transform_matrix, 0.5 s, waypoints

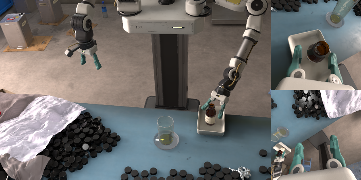R 509 -246 1037, 0 0 -100, -34 -94 0, 72. L 464 272 767, 62 -40 -67, -54 -84 0, 72. Camera 1484 242 1730, -74 -23 -63, -22 97 -10
right matrix: 0.940 -0.342 0.002 0.509 -0.342 -0.940 -0.002 -0.246 0.002 0.001 -1.000 1.037; gripper: 0.072
left matrix: 0.562 -0.544 0.623 0.464 -0.365 -0.839 -0.403 0.272 0.743 -0.001 -0.670 0.767; gripper: 0.072

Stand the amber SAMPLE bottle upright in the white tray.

right matrix: 0.944 -0.329 -0.005 0.509 -0.329 -0.944 0.002 -0.246 -0.005 0.000 -1.000 1.037
left matrix: 0.565 -0.543 0.622 0.433 -0.360 -0.840 -0.406 0.292 0.742 0.005 -0.670 0.844
